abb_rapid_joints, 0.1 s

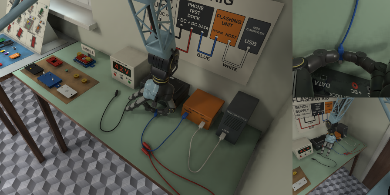R joints 19 54 16 102 -24 28 -107, 709 -73 15, -1 3 -100, -48 88 3, 5, tips 0 -16 158, 30 119 162, 0 12 161, -30 125 157. Torso joints 579. Camera 248 -457 676, 52 50 -69, 71 -70 3
MoveAbsJ [19.0,53.7,15.7,102.3,-23.8,28.3,-106.8], vmax, fine, tool0;
g_MoveTo 5.5;
Set_thumb [0.0,-16.3,158.3];
Set_index [30.3,118.7,162.2];
Set_middle [0.0,12.4,160.6];
Set_ring [-30.3,124.6,157.1];
Set_torso [579.3];

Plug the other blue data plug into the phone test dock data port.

MoveAbsJ [19.3,53.8,15.9,102.2,-23.7,28.4,-107.0], vmax, fine, tool0;
g_MoveTo 0.0;
Set_thumb [0.0,-14.4,156.1];
Set_index [30.3,117.0,162.9];
Set_middle [0.0,8.0,157.8];
Set_ring [-30.3,117.3,163.3];
